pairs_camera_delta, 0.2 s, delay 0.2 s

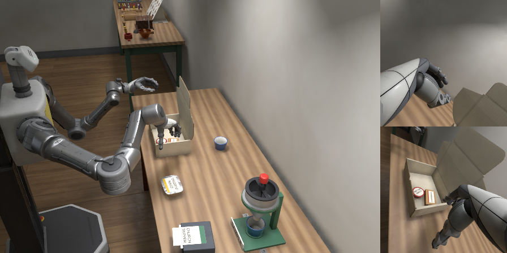R -108 63 1539, -1 83 55, 51 -47 72, 101, tips 9 -7 134, 25 110 136, 7 109 136, -11 110 131. L -201 -219 1856, 91 35 -23, -41 67 -62, 25, tips 15 -30 134, 25 -71 135, 7 -72 136, -11 -72 131. Base. Camera 1832, 1 -84 -55

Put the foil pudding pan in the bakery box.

R: position x=+15 y=+81 z=-60 rotation rx=-0.5 ry=+17.2 rz=+11.4 grip=+1 thumb thumb_x=+0 thumb_y=+0 thumb_z=+0 index index_x=+0 index_y=+0 index_z=+0 middle middle_x=+0 middle_y=+0 middle_z=+0 ring ring_x=+0 ring_y=+0 ring_z=+0 | L: position x=+0 y=+0 z=+0 rotation rx=+0.0 ry=-0.1 rz=+0.0 grip=-1 thumb thumb_x=+0 thumb_y=+0 thumb_z=+0 index index_x=+0 index_y=+0 index_z=+0 middle middle_x=+0 middle_y=+0 middle_z=-1 | base forward=+0 left=+0 turn_left=+0.0
